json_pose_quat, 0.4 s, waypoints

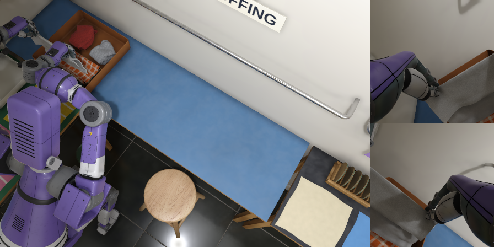R 559 224 1018, 41 3 -91, 91 7 41, 0, tips 15 41 125, 22 53 126, 1 50 126, -12 47 122. L 576 421 1019, 41 -4 -91, -91 8 -41, 0, tips 16 -39 125, 22 -54 127, 4 -52 126, -13 -47 121. Base. Camera 156 -570 2126, 31 16 -93, 49 -87 1
{"right": {"position": [0.559, 0.224, 1.018], "rotation": [0.143, 0.663, 0.718, 0.154], "gripper": 0.000, "thumb": [0.015, 0.041, 0.125], "index": [0.022, 0.053, 0.126], "middle": [0.001, 0.050, 0.126], "ring": [-0.012, 0.047, 0.122]}, "left": {"position": [0.576, 0.421, 1.019], "rotation": [0.142, -0.660, 0.721, -0.155], "gripper": 0.000, "thumb": [0.016, -0.039, 0.125], "index": [0.022, -0.054, 0.127], "middle": [0.004, -0.052, 0.126], "ring": [-0.013, -0.047, 0.121]}, "base": [0.000, 0.000, 0.000]}

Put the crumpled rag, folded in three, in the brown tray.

{"right": {"position": [0.550, 0.225, 1.000], "thumb": [0.020, 0.079, 0.104], "index": [0.018, 0.026, 0.113], "middle": [0.005, 0.037, 0.119]}, "left": {"position": [0.568, 0.422, 1.000], "thumb": [0.020, -0.079, 0.103], "index": [0.018, -0.027, 0.113], "middle": [0.005, -0.039, 0.118]}}
